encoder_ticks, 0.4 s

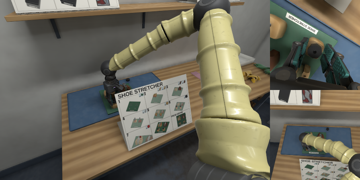R joints 129 38 36 111 -68 -56 -135, 694 -226 80, 0 -1 -100, -12 99 -1, 43. Torso joints 580. Base. Head -31 39. Camera 124 -45 639, 66 -40 -63, -51 -86 0
3514,2477,2453,3317,1273,1410,515,43,580,0,0,2048,1696,2495

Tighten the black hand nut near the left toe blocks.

3515,2477,2452,3316,1274,1410,515,5,580,0,0,2048,1696,2495
